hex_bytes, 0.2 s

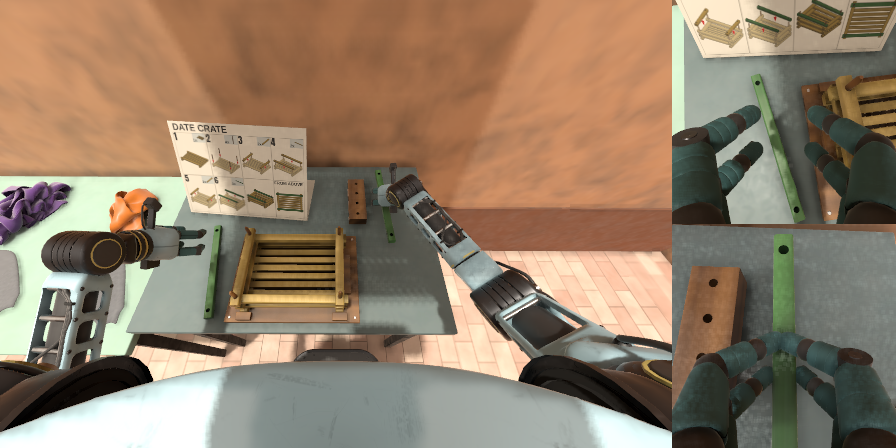R 165 621 504, -3 81 58, 100 0 5, 0, tips 19 -7 127, 19 3 125, -19 16 130, -19 -16 130. L -358 503 279, 9 82 57, 99 0 -15, 38, tips 19 27 131, 19 -27 131, -19 -27 131, -19 27 131. Base. Head 0 57. Camera 1488, 0 84 54, 100 0 0

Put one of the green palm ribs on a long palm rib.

7D66D36468E78006BFFFF800800800800800800800800800800800800800800800800800800A8B800800800800800800800800800800800800800800800800800
